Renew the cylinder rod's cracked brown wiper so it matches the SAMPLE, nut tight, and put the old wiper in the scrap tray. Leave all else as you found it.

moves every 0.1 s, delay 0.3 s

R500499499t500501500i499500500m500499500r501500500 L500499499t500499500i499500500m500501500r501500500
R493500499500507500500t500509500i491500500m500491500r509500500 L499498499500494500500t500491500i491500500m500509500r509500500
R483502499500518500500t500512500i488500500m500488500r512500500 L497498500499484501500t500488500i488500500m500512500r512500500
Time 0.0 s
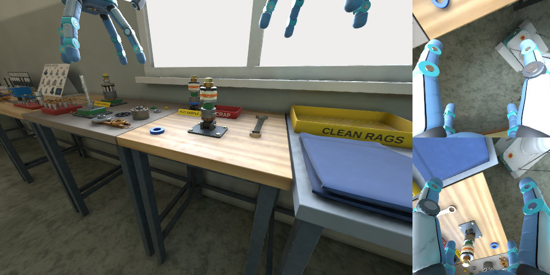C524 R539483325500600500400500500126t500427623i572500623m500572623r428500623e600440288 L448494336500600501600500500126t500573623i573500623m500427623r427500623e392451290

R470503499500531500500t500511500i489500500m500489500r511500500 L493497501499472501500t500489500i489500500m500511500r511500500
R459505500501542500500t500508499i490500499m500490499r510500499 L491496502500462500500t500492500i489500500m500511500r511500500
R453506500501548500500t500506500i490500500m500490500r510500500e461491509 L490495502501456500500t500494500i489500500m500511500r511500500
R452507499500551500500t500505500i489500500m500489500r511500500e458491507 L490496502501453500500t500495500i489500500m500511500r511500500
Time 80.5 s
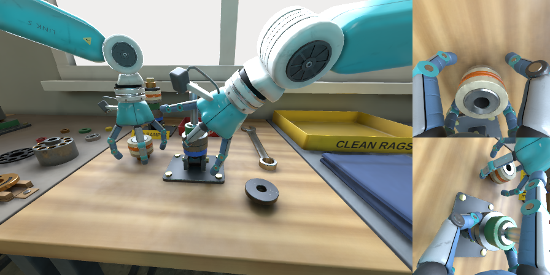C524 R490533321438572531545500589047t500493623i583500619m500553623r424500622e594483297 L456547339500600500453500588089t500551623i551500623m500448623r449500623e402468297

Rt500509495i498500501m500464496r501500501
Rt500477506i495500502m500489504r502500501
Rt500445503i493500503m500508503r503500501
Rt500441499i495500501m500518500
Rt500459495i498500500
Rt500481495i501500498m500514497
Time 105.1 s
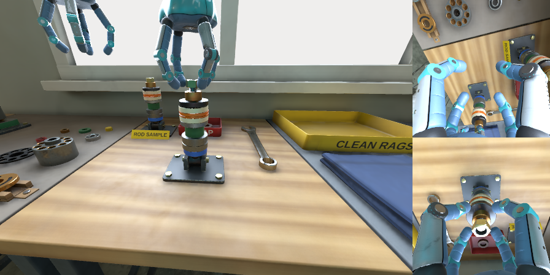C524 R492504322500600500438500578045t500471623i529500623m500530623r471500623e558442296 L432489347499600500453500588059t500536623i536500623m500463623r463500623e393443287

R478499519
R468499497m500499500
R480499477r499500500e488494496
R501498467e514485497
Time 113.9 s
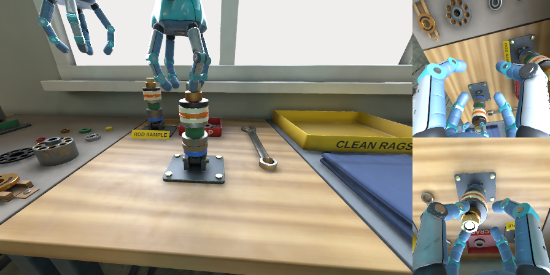C524 R489505324500600500438500578046t500470623i530500623m500529623r466500624e554445296 L432489347499600500453500588059t500536623i536500623m500463623r463500623e393443287

R487499529m500495498
R472499509i498500500m500498499
R471499486i495500499
R490498470i498500500
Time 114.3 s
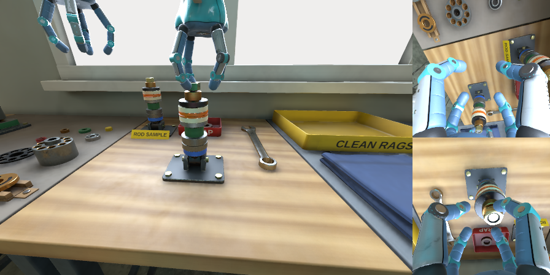C524 R495505329500600499438500578046t500470623i534500624m500530624r470500623e561444297 L432488347499600500453500588059t500536623i536500623m500463623r463500623e392443287

R513498470t500505499m500501500
R529498489r502500499e531489500
R529498512t500501500r505500499
R510499527m500498500
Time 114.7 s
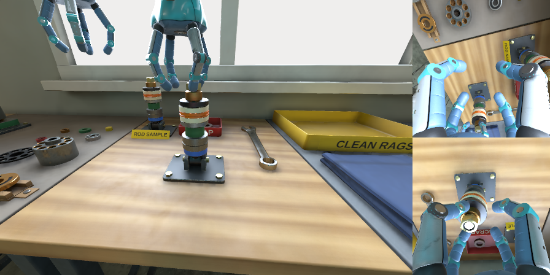C524 R489505324500600500438500578046t500470623i529500623m500529623r466500624e554445296 L432488347500600500452500588059t500536623i536500623m500463623r463500623e393443287

R487500528t500499500i501500500m500495499r501500500
R471499509i498500499m500498500
R471499486i495500499
R490498471
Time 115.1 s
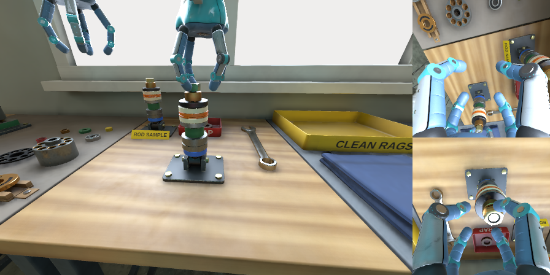C524 R495506329500600499438500578046t500471623i534500624m500531623r471500623e561444297 L432489347499600500453500588059t500536623i536500623m500463623r463500623e392443287

R513498470t500505499i499500500
R529499489t500502500e531490500
R529498512r505500499
R509499527
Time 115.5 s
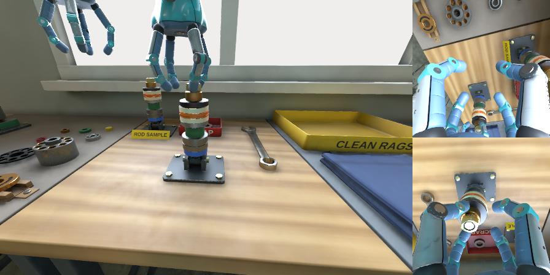C524 R489506324500600500438500578047t500469623i529500623m500530623r466500624e554445297 L432489347499600500453500588059t500536623i536500623m500463623r463500623e393443287

R487500528m500495499r501500500
R472499509
R471498486m500499500
R490497471t500502499r499500500
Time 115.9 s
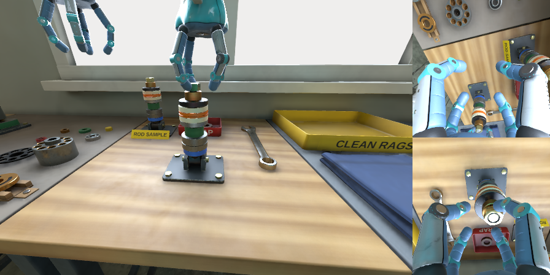C524 R495506329500600499438500578046t500471623i534500624m500531624r471500623e561444297 L432488347499600500453500588059t500536623i536500623m500463623r463500623e392443287

R512498470e525485498
R529499489r502500499
R530499511r505500499
R510499527
